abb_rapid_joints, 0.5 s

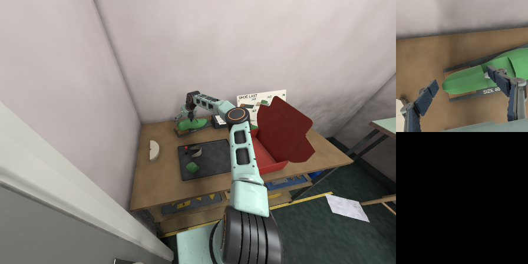R joints 26 82 71 53 -68 54 -171, 799 49 893, 37 23 -90, 26 -96 -13, 116. Torso joints 383. Base. Head -13 43. Camera 1 117 1525, 71 -16 -68, -22 -98 0
MoveAbsJ [26.0,82.1,71.1,53.4,-68.5,54.4,-170.7], vmax, fine, tool0;
g_MoveTo 115.7;
Set_torso [383.0];
Set_base [0.0,0.0,0.0];
Set_head [-12.6,43.0];

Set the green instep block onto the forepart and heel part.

MoveAbsJ [32.8,71.2,73.3,67.8,-69.6,55.7,-162.5], vmax, fine, tool0;
Set_torso [384.2];
